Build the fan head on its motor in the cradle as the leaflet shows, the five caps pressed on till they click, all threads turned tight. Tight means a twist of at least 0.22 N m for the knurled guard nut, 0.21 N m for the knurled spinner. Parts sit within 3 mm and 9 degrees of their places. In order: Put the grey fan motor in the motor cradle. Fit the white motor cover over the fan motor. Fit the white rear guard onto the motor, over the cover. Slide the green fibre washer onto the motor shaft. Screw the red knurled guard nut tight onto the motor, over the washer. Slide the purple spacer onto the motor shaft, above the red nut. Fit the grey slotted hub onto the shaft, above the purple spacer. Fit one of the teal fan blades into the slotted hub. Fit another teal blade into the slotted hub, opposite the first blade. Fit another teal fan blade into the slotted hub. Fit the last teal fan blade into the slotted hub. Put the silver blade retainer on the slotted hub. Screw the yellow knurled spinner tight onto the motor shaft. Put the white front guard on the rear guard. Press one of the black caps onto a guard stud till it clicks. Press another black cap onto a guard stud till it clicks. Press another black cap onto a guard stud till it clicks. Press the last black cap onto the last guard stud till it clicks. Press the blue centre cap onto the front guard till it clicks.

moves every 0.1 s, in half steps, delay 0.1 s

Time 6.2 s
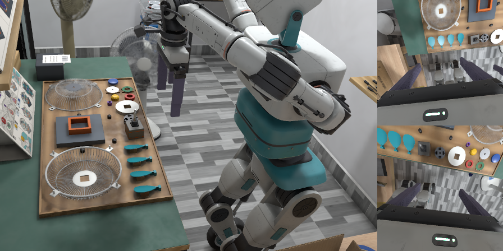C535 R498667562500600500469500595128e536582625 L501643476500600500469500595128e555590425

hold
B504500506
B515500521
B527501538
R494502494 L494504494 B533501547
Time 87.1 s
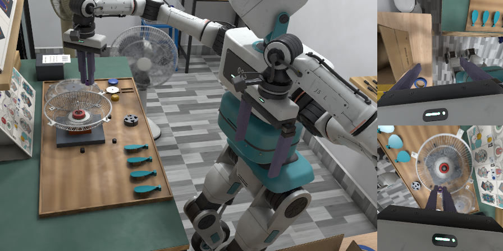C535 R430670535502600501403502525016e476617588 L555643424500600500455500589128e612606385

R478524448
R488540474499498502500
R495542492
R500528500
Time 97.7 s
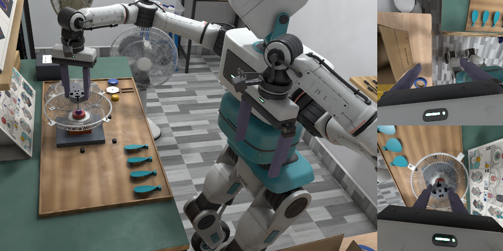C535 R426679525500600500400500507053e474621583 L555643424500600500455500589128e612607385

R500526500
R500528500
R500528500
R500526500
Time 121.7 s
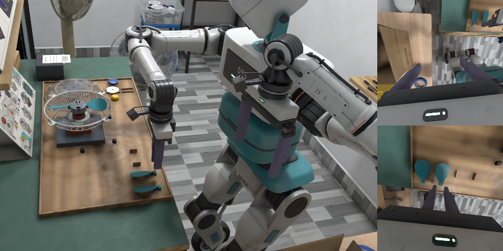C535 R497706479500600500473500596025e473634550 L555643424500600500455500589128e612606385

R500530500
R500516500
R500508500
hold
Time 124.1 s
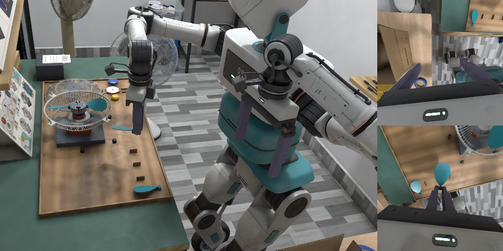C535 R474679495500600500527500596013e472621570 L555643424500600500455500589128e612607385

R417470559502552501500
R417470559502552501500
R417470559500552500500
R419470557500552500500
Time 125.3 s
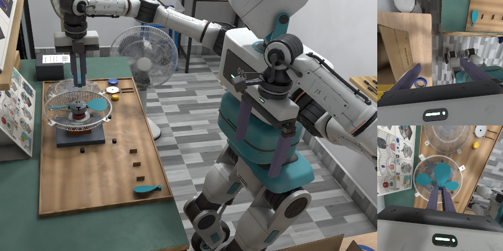C535 R426670528500600500595500531013e474619584 L555643424500600500455500589128e612607385

R496550502499506502500
R500528500499502502500
R500512500
hold
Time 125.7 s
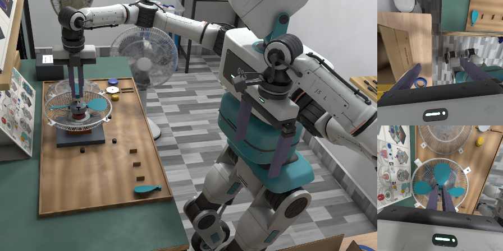C535 R425679529500600500597500526013e474622585 L555643424500600500455500589128e612607385

hold
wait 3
R500508500500498500500
R500518500500496500500
R500524500
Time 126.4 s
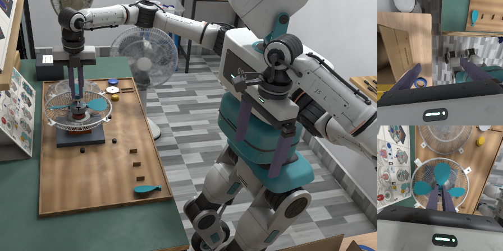C535 R425681529500600500596500527013e474623585 L555643424500600500455500589128e612607385

R500524500500498500500
R500516500
R500508500
hold
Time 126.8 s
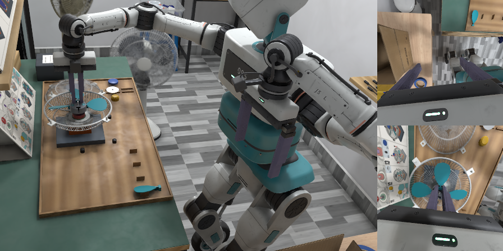C535 R425685529500600500596500528013e474625586 L555643424500600500455500589128e612607385

hold
hold
R500500500500500500510
R500500500500500500509
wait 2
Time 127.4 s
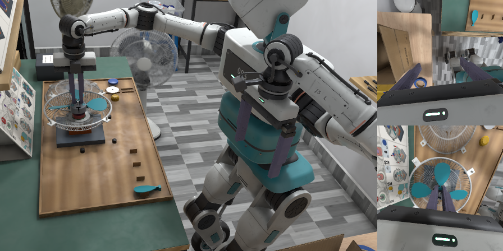C535 R425685529500600500596500528023e474625586 L555643424500600500455500589128e612607385

R500484500
R501458498
R506434494500496500500
R511420490500486500500
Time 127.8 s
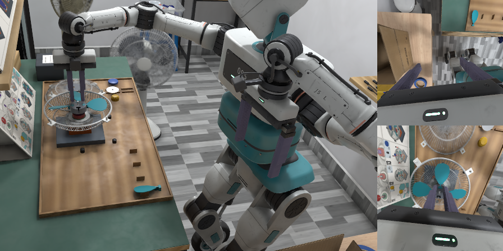C535 R425679529500600500596500528022e474622585 L555643424500600500455500589128e612607385

R526432478500480500503
R546462461501476498500
R560496446501470498500e499490487
R567520439500464500500
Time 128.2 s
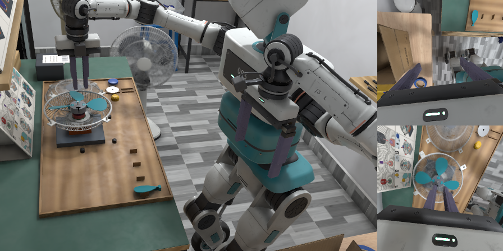C535 R434668521500600500589500546025e474617582 L555643424500600500455500589128e612607385

R574534436500458500500
R574540436500454500500
R572540435501454498500
R572540435499452497500
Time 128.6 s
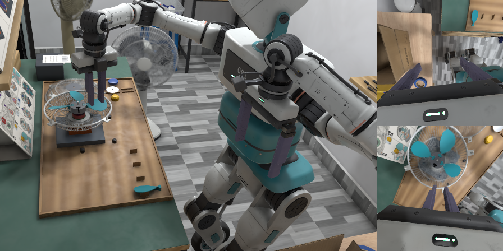C535 R450676507499600501569500573025e473620577 L555643424500600500455500589128e612607385

R574540436498450499500
R574538436498450499500
R574538436501450498500
R572540435500450500500
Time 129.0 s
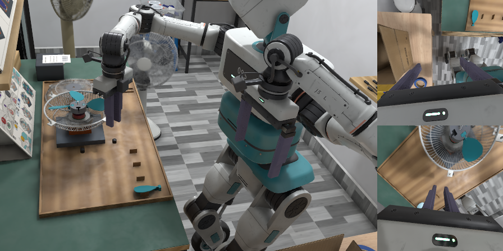C535 R464683495500600500541500591025e472623567 L555643424500600500455500589128e612606385

R574540436498450499500e500512443
R574538436498454499500
R574538436500456500500
R574540436500458500500
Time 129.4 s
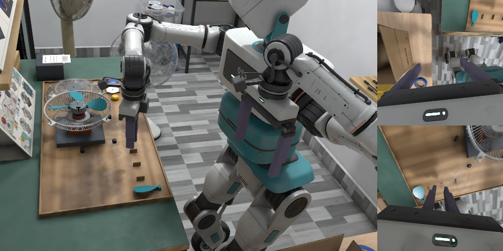C535 R481692481499600500506500600025e472627553 L555643424500600500455500589128e612606385

R572538435498462499500
R571538436498468499500
R561532444500474500500
R547524459500482500500
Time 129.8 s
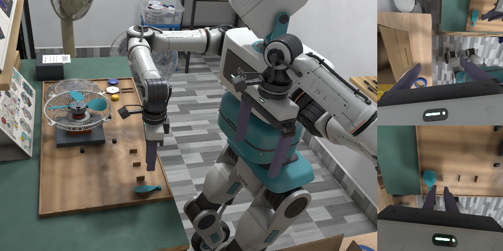C535 R496700467500600501478499598025e477631537 L555643424500600500455500589128e612606385

R527514477498492499500
R512508489498496499500
hold
hold
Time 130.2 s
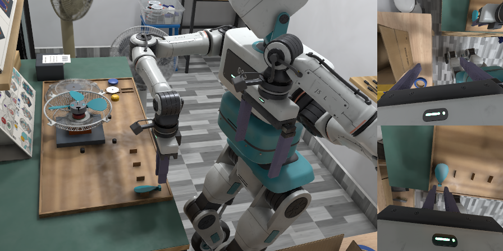C535 R501703462500600500472499596025e478632533 L555643424500600500455500589128e612606385

hold
hold
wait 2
R502522501500502500500
R502540501
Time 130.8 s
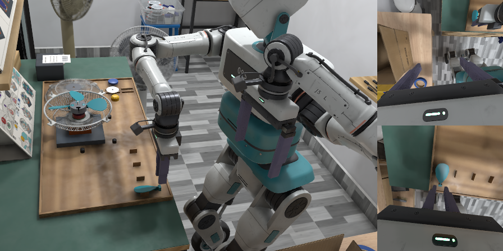C535 R502706462500600500473500596025e478633534 L555643424500600500455500589128e612607385

R500540500500502500500
R500530500
R500518500
R500508500
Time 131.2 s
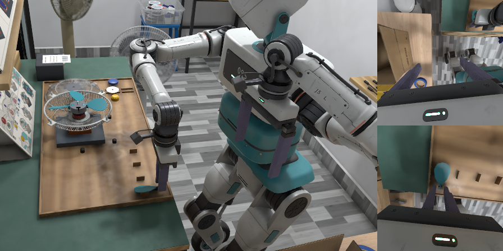C535 R502712462500600500473500596025e479637533 L555643424500600500455500589128e612607385

R500502500
hold
R500500500500500500475
hold
hold
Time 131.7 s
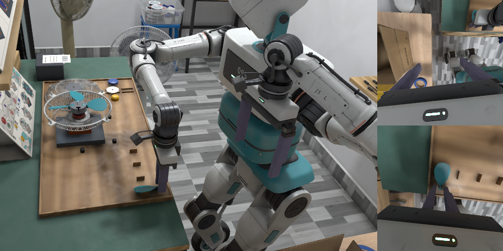C535 R502712462500600500473500596013e479637533 L555643424500600500455500589128e612607385

hold
hold
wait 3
R500472500500504500500
R496442502500512500500
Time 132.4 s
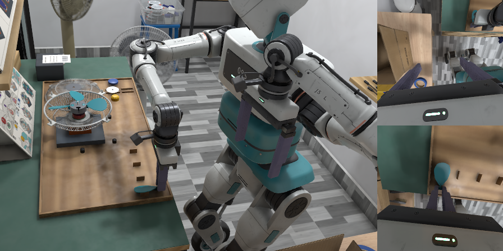C535 R502708462500600500476500597013e478636533 L555643424500600500455500589128e612607385

R480428516500540500500
R462432530500568500500
R448448541500584500500
R442466546500588500500
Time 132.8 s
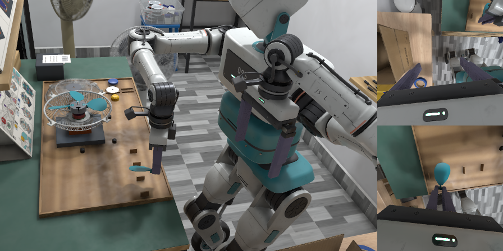C535 R494696468500600500518500598013e475628541 L555643424500600500455500589128e612607385

R444476547500590500500
R446478544500590500500e489478550
R450480542500590500500e492482547
R452480538500588500500e494486543
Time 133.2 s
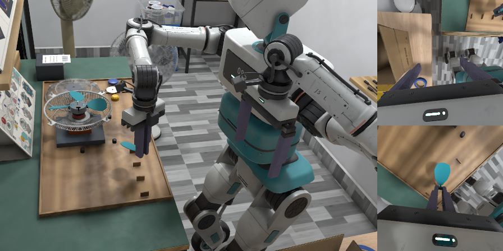C535 R483691478500600500576500565013e473625552 L555643424500600500455500589128e612607385

R453482537500588500500
R453482537502590501500
R456480536500590500500
R456482536500590500500
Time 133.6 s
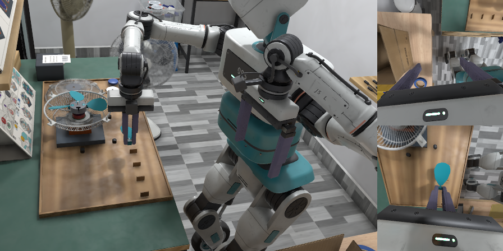C535 R473687485500600500600500503013e472623561 L555643424500600500455500589128e612607385

R456482536500590500500
R457482534500590500500
R457482534500590500500
R457482534502588501500
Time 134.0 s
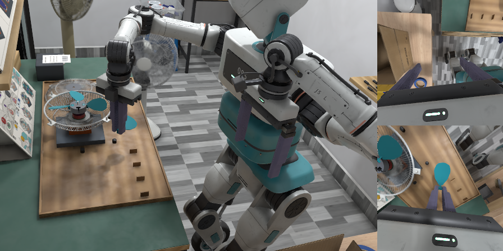C535 R463683493500600500579499439013e472621568 L555643424500600500455500589128e612607385

R456482536502588501500
R457482534500590500500e504484527
R456482536500590500500
R455482538500590500500
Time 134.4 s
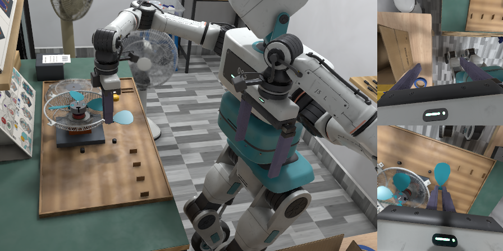C535 R453679501500600500524500403013e473618573 L555643424500600500455500589128e612607385

R452482538500590500500
R452480538502590501500
R450478542502590501500
R447478542501588503500
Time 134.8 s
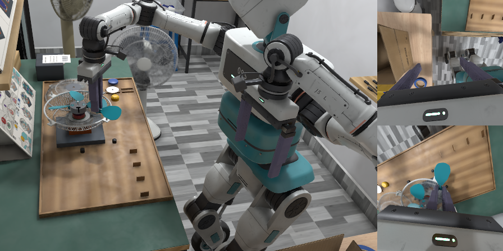C535 R443674509500600500457500410013e474616577 L555643424500600500455500589128e612607385

R442478546499588502500
R440480550500588500500
R446498544500578500500
R456522536502564501500e501502506
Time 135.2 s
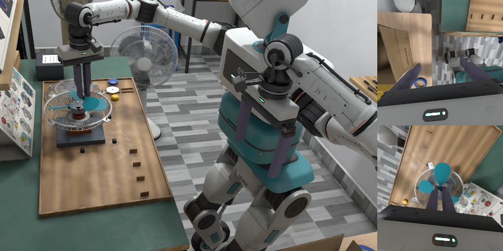C535 R430671519500600499412500453013e474615580 L555643424500600500455500589128e612607385

R473540521502540501500
R490540505499518502500
R500528500499506502500
R502512501
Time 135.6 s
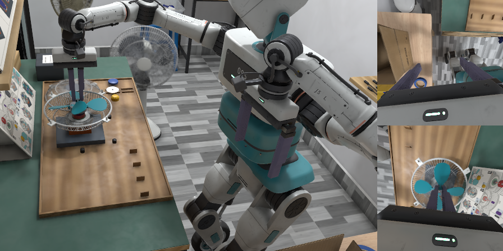C535 R427679522499600500404499472013e474618581 L555643424500600500455500589128e612607385

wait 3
R500500500
hold
hold
R498508499501502498500
R498518499
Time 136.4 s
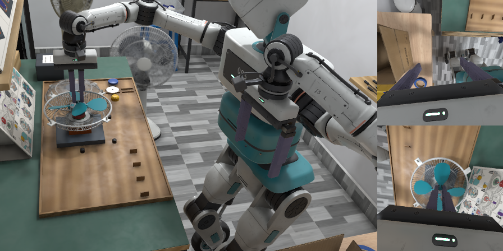C535 R427680522500600500404500472013e474618581 L555643424500600500455500589128e612607385

R500524500
R500524500
R500516500
R500508500
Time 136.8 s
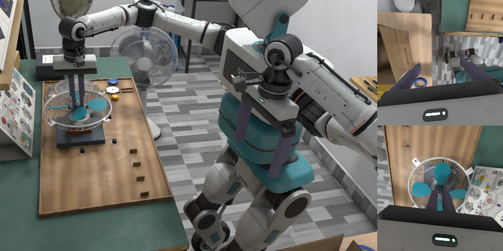C535 R427685522500600500404500472013e474620581 L555643424500600500455500589128e612607385

hold
hold
R500500500
hold
R500500500500500500510
R500500500500500500509
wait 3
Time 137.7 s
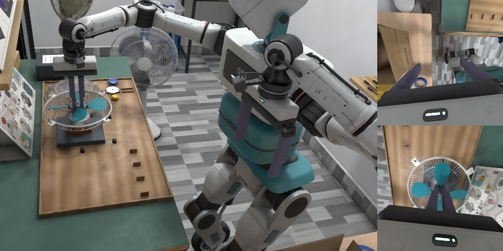C535 R427685522500600500404500472020e474620581 L555643424500600500455500589128e612607385

hold
R500496500
R500470500
R501444503500500500540
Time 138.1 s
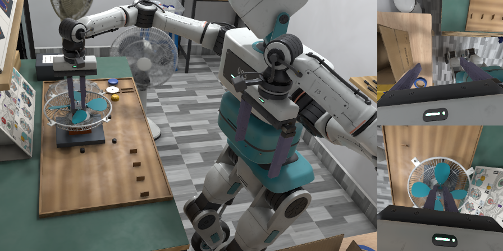C535 R427684522500600500404500472022e474619581 L555643424500600500455500589128e612607385

R504438519500496500500
R508448540500490500500
R513480570500484500500
R519510593500482500500
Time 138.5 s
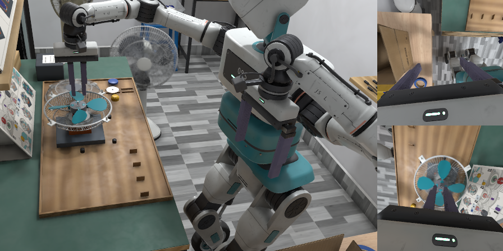C535 R429672531500600500406500466041e476616588 L555643424500600500455500589128e612607385

R522526604500480500500
R522528604501476498500
R523528602501474498500
R523528602501472498500
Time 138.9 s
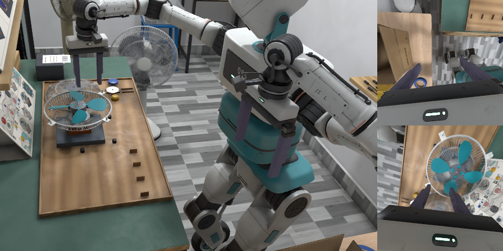C535 R433677550499600500412499452062e484621608 L555643424500600500455500589128e612607385

R522528604501472498500
R520528603501472498500
R520526603501474498500
R522528604500474500500
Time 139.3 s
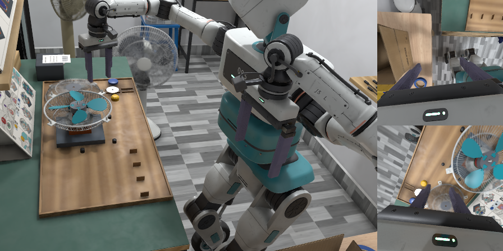C535 R437683573500600500424500435062e496627622 L555643424500600500455500589128e612607385

R522532599500474500500
R519540593501476498500
R516560576503480499500
R511574557502484501500
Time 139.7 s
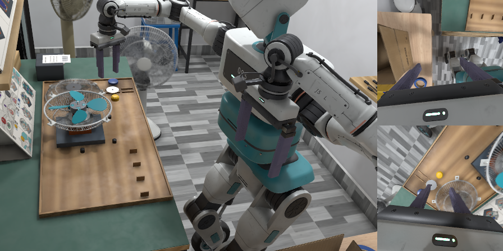C535 R441691594500600500438500422062e507631632 L555643424500600500455500589128e612607385

R507568533500488500500
R503550514500492500500
R501528503
R500512500
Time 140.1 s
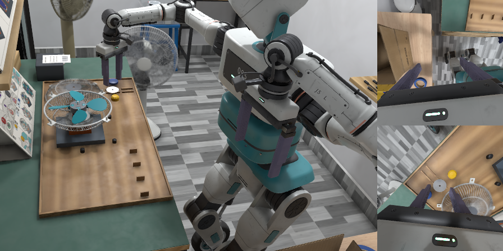C535 R443705600500600500444500417062e510633633 L555643424500600500455500589128e612607385

hold
hold
hold
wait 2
R499518502
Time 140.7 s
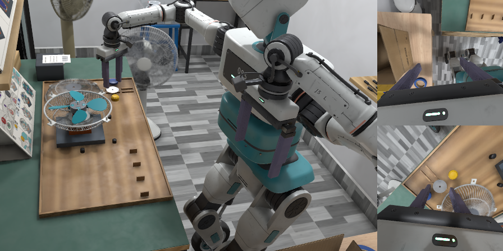C535 R443705600500600500444500417062e510633633 L555643424500600500455500589128e612607385

R499534502
R499534502
R500524500
R500514500
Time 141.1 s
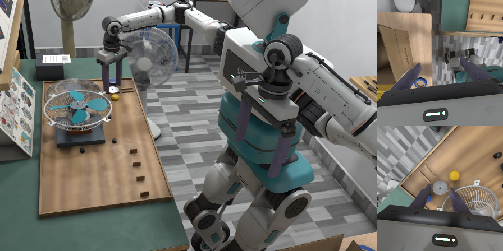C535 R443712600500600500444500417062e509633633 L555643424500600500455500589128e612607385

R500508500
hold
hold
R500500500500500500460
